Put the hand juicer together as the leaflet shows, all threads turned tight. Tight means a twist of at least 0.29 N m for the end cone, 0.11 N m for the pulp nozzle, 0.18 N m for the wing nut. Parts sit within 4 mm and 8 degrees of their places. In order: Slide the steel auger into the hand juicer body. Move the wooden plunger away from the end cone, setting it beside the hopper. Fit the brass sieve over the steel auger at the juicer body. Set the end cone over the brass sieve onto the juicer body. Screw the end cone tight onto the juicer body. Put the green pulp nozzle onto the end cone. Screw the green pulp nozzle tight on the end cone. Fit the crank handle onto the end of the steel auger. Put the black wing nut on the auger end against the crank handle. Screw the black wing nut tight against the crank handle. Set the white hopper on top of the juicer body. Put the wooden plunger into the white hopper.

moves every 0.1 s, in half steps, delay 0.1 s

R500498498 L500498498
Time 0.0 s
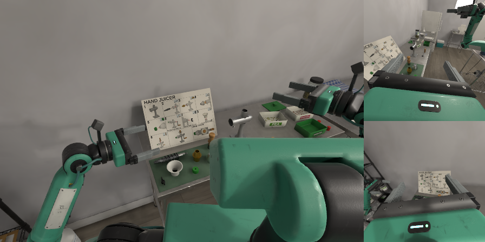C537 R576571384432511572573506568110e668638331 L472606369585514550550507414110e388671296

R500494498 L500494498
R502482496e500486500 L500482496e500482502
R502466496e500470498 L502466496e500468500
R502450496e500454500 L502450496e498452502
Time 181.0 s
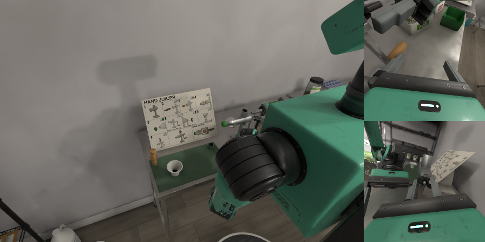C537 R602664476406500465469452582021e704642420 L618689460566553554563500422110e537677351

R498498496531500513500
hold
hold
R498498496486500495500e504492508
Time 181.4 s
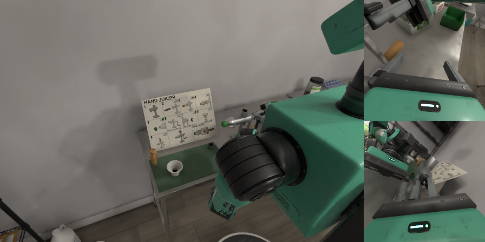C537 R602664476406500465476427564017e703645418 L618689460566553554563500422110e537677351

R498498496471500489500
R498498496465500486500
R498498496465500486500
R498498496463500486500
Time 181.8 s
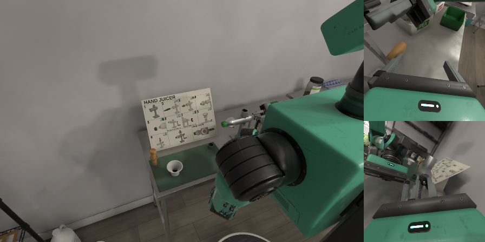C537 R602664476406500465473439575017e704643420 L618689460566553554563500422110e537677351

R498498496463500486500
R498498496463500486500
R498498498502500502500 L498498498
hold
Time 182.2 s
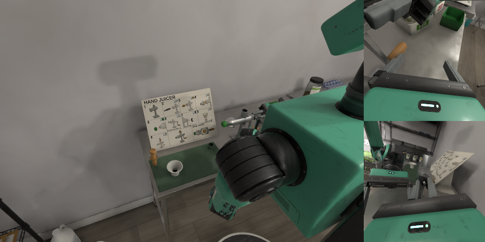C537 R602664476406500466468464587018e705642421 L618689460566553553563500422109e537677351

hold
hold
hold
R498498496484500491500
R498498496467500484500
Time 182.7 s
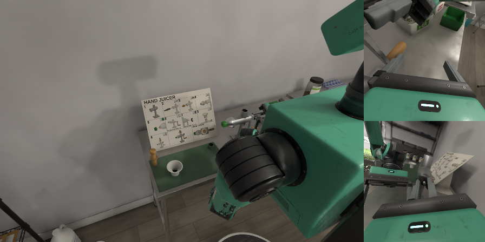C537 R602664476406499465469456585017e705642421 L618689460566553554563500422110e537677351

R498498496459500482500
R498498496459500484500
R498498496471500489500
hold
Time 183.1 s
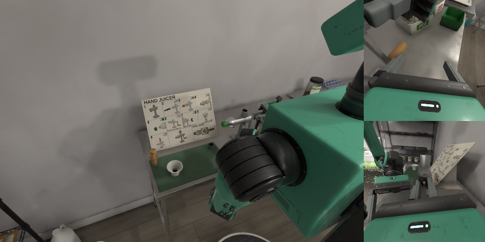C537 R602664476406501465466483592018e706640422 L618689460566553554563500422109e537677350

hold
R498498494496500498534
hold
hold
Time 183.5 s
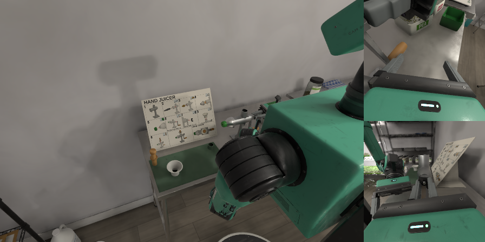C537 R602664475406501465465486593039e706639422 L617689460566553554563500422110e537677351

R500498498
R502498500 L502496494
R514498503 L505492484
R530494507500502498500 L505486470500500500494
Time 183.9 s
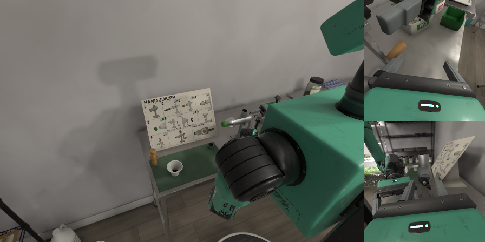C537 R602664476406501465465487593052e706639422 L618689460566553554563500422110e537677351

R544484504497516486500 L490480450500498500500
R552470493495530474500 L465476436
R545460482492540468500e604402455 L427480434498496502500
R537456476490546464500 L395486443498494502500
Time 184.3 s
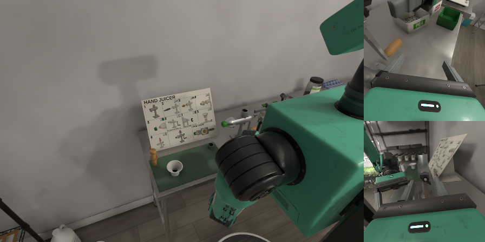C537 R612660476403511479478493597052e722626415 L614685450565553554564500423104e532681340

R531456474488550465500 L379492450498492502500
R531456476490550466500 L379494452498492500500e427502438
R531460478491548470500 L390494455498492500500
R531462480493544474500 L402494459498494502500
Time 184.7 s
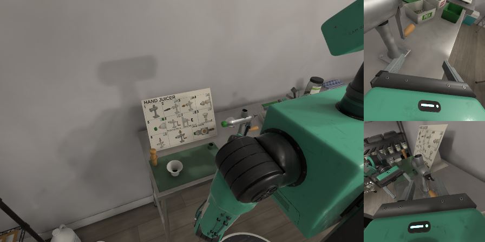C537 R618653472406532507508502600052e734606408 L593684440562555557568500426104e520682330

R527470483495538480500 L418494466498496502500
R519476489495528486500 L439494475498496502500
R514482491496520490500 L455496482
R514486491498518492500 L463498484500498500500
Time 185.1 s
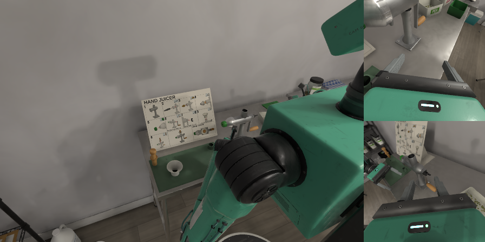C537 R624646469417547530535502594052e740587403 L575682433559556558570500429104e508680321

R514486491498518492500 L463498484500498500500
R511484489498516492500 L463496482500498500500
R509484490498516492500 L461494482500498500500
R513482489498522490500 L437496473498496500500
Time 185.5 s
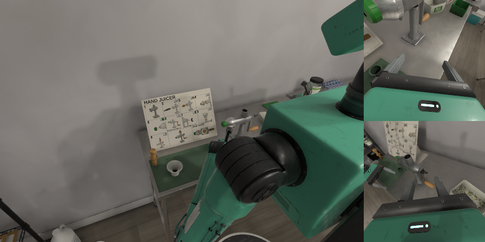C537 R627643467424552539547502588052e741579399 L567682430558557559571500430104e501678315

R517478487497528488500 L408494462498492502500
R515478489500522490500 L387492451498492502500e431466431
L381492448498492502500
R502498498500504500500 L379492448498492502500
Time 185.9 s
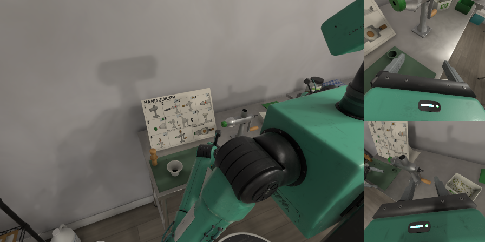C537 R630639465434557548559500581052e742576397 L551681423555558560574500433104e491674306

L381492452498492502500
L381492452498492502500
L381492450498492502500
L381492448500492502500
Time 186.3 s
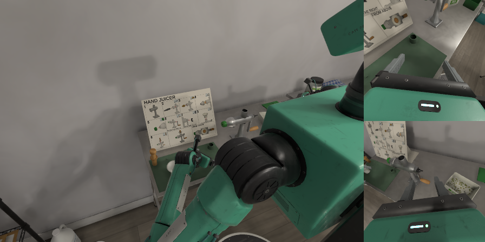C537 R630639466435557550560500580052e742576396 L526679413550560563578500437104e475661290

L379492450500492502500e449414430
R500498498 L381494450498492500500e457416438
L381494450498492502500e467420442
L398494457498494502500e480436453
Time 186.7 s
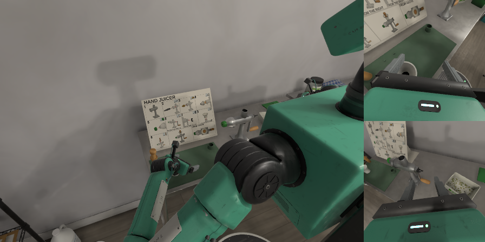C537 R630639465435557549560500580052e742576396 L498678402546561565582500442104e461638272

R500498498 L418494466498496502500
L451496478500496500500
L480498491500498500500
hold
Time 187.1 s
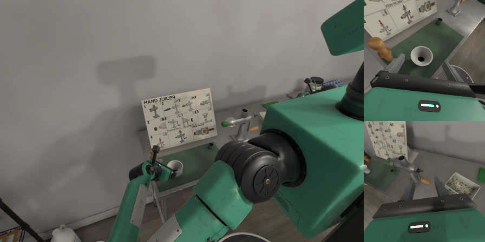C537 R630639465435557549560500580052e742576397 L484677396544561566583500445104e460632268

hold
hold
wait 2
L502500498
hold
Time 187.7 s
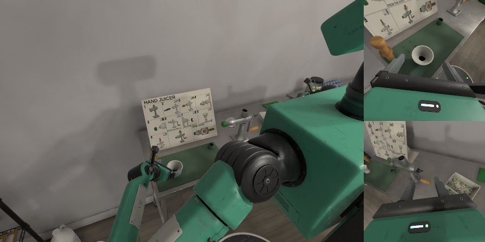C537 R630639466435557549560500580052e742576397 L483677396544561566583500445104e460632268

hold
L504508508
L509520520
L515530529
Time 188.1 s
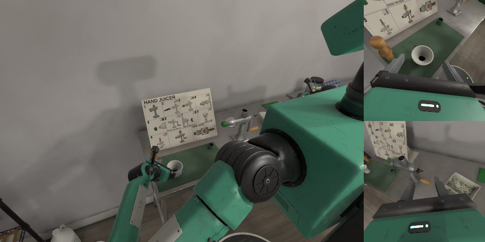C537 R630639465435557550560500580052e742576397 L484678397543561566583500445104e460634270

L518536533500500502500
L520536531
L519534527
L517528521
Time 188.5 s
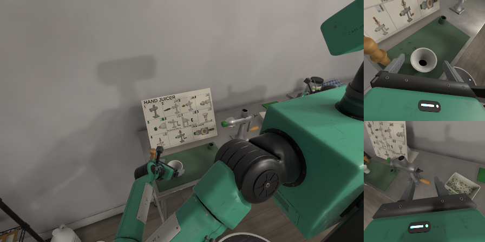C537 R630639466435557549560500580052e742576397 L487686404543562566583500445104e462642276

L513522515
L508512510
L504506504
hold
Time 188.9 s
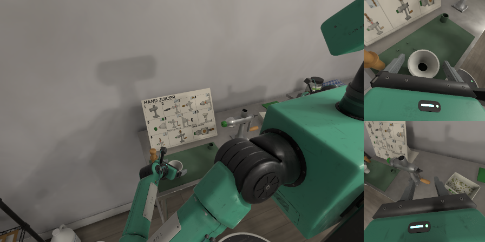C537 R630639466435557549560500580052e742576397 L490690407543562566583500445104e464646279

L500500498
L500498498500500500460
hold
hold
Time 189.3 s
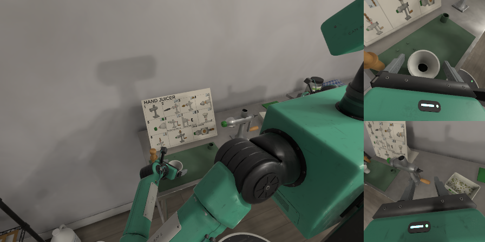C537 R630639466435557550560500580052e742576397 L490690408543562566583500445098e464646279

hold
hold
hold
L500482498
L502462498
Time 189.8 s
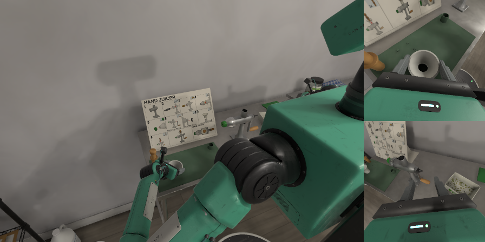C537 R630639466435557550560500580052e742576397 L490690408543562566583500445077e464646279

L510436504
L523424511500502500500
L552426530500506500500
L578436544500508500500
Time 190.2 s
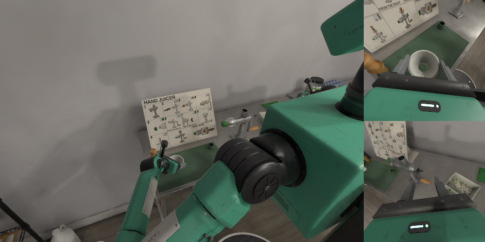C537 R630639465435557550560500580052e742576397 L493677409543562565583500444077e460643283

L595442555500510500500
L597442555502510500500
L599442555502510500500
L597444553500510500500e532552615
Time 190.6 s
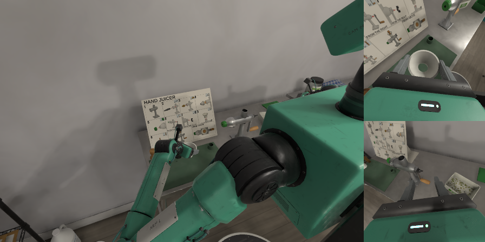C537 R630639466435557549560500580052e742576397 L510667420547562562580501439077e461651297

L597444555500510500500
L597444555500510500500
L595446553500510500500
L595446553500510498500
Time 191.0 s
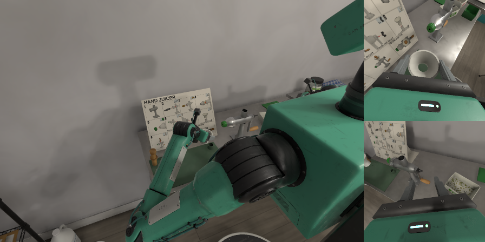C537 R630639466435557550560500580052e742576397 L530656432551563559575501434077e468660322

L597444553502510498500
L597444553502510500500
L595444553502510500500
L591444552500510500500e562486615
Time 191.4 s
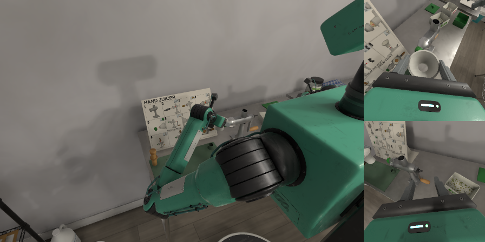C537 R630639466435557550560500580052e742576396 L553643445556562555570501428077e481661354

L576452542500508500500
L558464531502506500500
L531480515
L508492504
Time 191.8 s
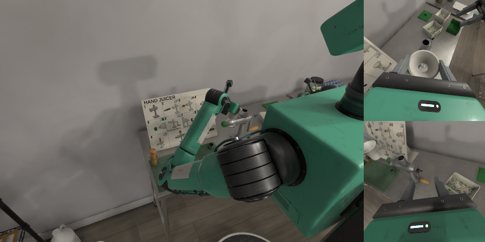C537 R630639466435557549560500580052e742576396 L568635454559562552566501424077e490658369

hold
L498498496
hold
hold
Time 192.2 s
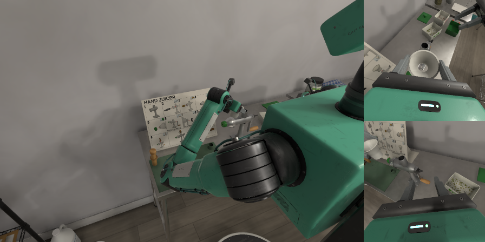C537 R630639466435557550560500580052e742576396 L568635454559562552566501425077e490658369

L498498496
L496498496
hold
hold
